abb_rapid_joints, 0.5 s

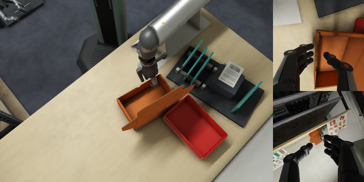R joints 11 90 -85 98 12 64 -35, 240 -338 910, 17 95 -25, -87 26 42, 31, tips 0 -25 145, 23 23 147, 0 24 147, -23 24 146. L joints 86 68 -110 112 -68 -18 -2, 443 391 900, 10 10 -99, 70 70 14, 27, tips 0 23 144, 23 -22 146, 0 -21 146, -23 -21 147. Torso joints 821. Base. Camera 848 434 1838, -34 -9 -94, -23 97 -1
T_ROB_R: MoveAbsJ [11.4,89.7,-84.7,98.4,12.2,64.2,-34.9], vmax, fine, tool0;
T_ROB_R: g_MoveTo 31.3;
T_ROB_R: Set_thumb [0.0,-25.3,144.7];
T_ROB_R: Set_index [23.0,23.4,146.6];
T_ROB_R: Set_middle [0.0,23.7,146.6];
T_ROB_R: Set_ring [-23.0,23.6,146.4];
T_ROB_L: MoveAbsJ [86.3,67.7,-110.3,112.3,-68.3,-18.3,-1.8], vmax, fine, tool0;
T_ROB_L: g_MoveTo 26.9;
T_ROB_L: Set_thumb [0.0,23.2,144.5];
T_ROB_L: Set_index [23.0,-21.8,146.4];
T_ROB_L: Set_middle [0.0,-21.4,146.5];
T_ROB_L: Set_ring [-23.0,-21.4,146.5];
Set_torso [821.4];
Set_base [0.0,0.0,0.0];

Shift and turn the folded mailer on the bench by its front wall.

T_ROB_R: g_MoveTo 32.0;
T_ROB_R: Set_thumb [0.0,-25.1,144.5];
T_ROB_R: Set_index [23.0,23.8,146.6];
T_ROB_R: Set_middle [0.0,23.9,146.1];
T_ROB_R: Set_ring [-23.0,24.0,146.5];
T_ROB_L: MoveAbsJ [84.9,67.3,-110.7,111.4,-66.5,-19.1,-2.6], vmax, fine, tool0;
T_ROB_L: g_MoveTo 15.2;
T_ROB_L: Set_thumb [0.0,17.1,145.0];
T_ROB_L: Set_index [23.0,-15.9,146.2];
T_ROB_L: Set_middle [0.0,-15.0,146.3];
T_ROB_L: Set_ring [-23.0,-15.6,146.1];
